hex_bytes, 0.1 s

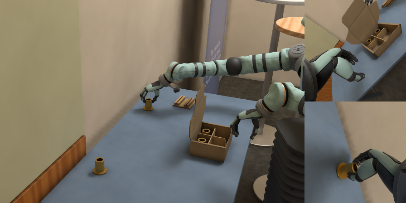R 11 789 1725, -18 96 21, -97 -14 -19, 27, tips 13 20 104, 18 60 105, 4 59 104. L 341 660 1188, 0 100 0, 91 0 -42, 39, tips 13 -14 104, 18 -65 105, 3 -65 105. Base. Camera 832, 1 42 91, 100 -4 0

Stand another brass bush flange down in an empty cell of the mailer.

7FC8027E3800800800DC180080080080080080080080080080080080080080080084F800800800800800800800800800800800800
